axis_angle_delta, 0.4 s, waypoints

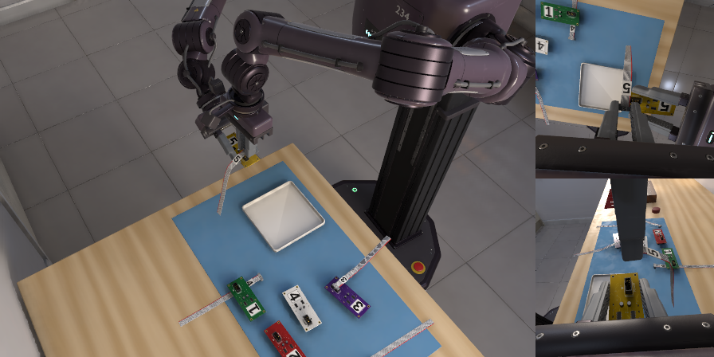R 455 -25 187, -11 85 -51, 99 13 0, 39. L 463 2 244, 1 0 -100, 16 -99 1, 16. Base. Camera 770 624 1069, -30 -52 -80, -87 49 0

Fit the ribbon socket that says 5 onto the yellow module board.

right position: 0.3 0.5 1.1; rotation: 0.98 0.22 -0.03 0.1; gripper: 2.9
left position: -0.2 -1.5 -1.0; rotation: -0.06 0.35 -0.93 2.1; gripper: 0.0
base: 0.0 0.0 0.0
